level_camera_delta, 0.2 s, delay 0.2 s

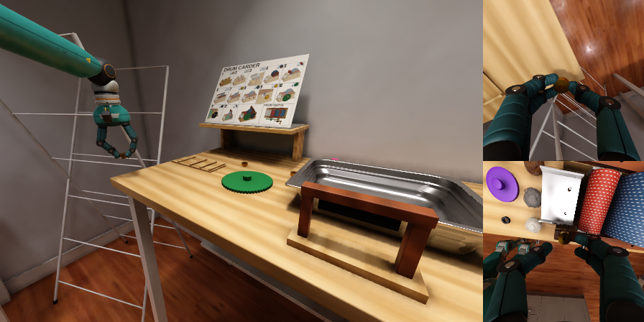R 532 42 -31, 3 100 0, 93 -3 -38, 34, tips 0 -26 145, 12 25 147, -12 25 147. L -383 139 536, 5 100 2, -91 5 -41, 13, tips 0 14 145, 12 -16 146, -12 -15 146. Base. Head 34 17. Camera 1083, 0 30 96, 100 0 0

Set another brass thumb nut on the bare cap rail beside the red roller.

R500500500t500500500i500500500m500500500 L545438475500516500487t500481491i500515494m500516494 B500500500 E500500
